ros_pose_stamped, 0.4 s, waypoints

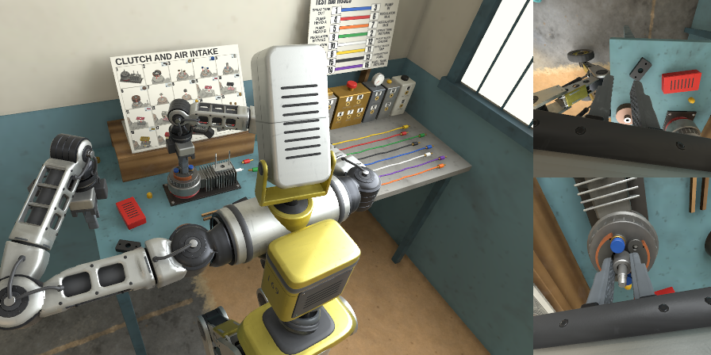R 488 84 874, 1 -1 -100, -100 7 -1, 21. L 286 375 978, 0 0 -100, 97 -26 -1, 23. Base. Camera -381 362 1696, 60 -42 -68, -49 -87 10
right_pose: {position: {x: 0.4883, y: 0.0840, z: 0.8741}, orientation: {x: -0.683, y: 0.731, z: -0.005, w: 0.002}}
right_gripper: {position: 0.0207}
left_pose: {position: {x: 0.2856, y: 0.3746, z: 0.9777}, orientation: {x: -0.793, y: -0.609, z: 0.001, w: 0.003}}
left_gripper: {position: 0.0230}
base: {forward: 0.0000, left: 0.0000, turn_left: 0.000}

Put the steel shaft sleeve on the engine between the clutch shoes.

right_pose: {position: {x: 0.4886, y: 0.0842, z: 0.8693}, orientation: {x: -0.683, y: 0.731, z: -0.005, w: 0.002}}
right_gripper: {position: 0.0000}
base: {forward: 0.0001, left: 0.0000, turn_left: 0.000}
